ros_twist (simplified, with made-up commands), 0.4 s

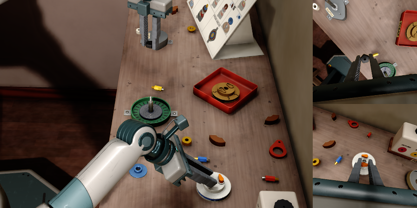R 728 -392 48, 69 9 -72, 13 -99 0, 21. L 627 86 141, 0 0 -100, 80 -60 0, 28. Base. Camera 513 -1127 951, 8 75 -66, 99 -11 0

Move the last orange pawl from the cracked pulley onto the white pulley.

right_twist: {linear: {x: -0.008, y: 0.000, z: -0.003}, angular: {x: 0.04, y: -0.33, z: 0.02}}
right_gripper: {position: 0.000}
left_twist: {linear: {x: 0.000, y: 0.000, z: 0.000}, angular: {x: 0.00, y: 0.00, z: 0.00}}
left_gripper: {position: 0.000}
cmd_vel: {linear: {x: 0.000, y: 0.000}, angular: {z: 0.000}}
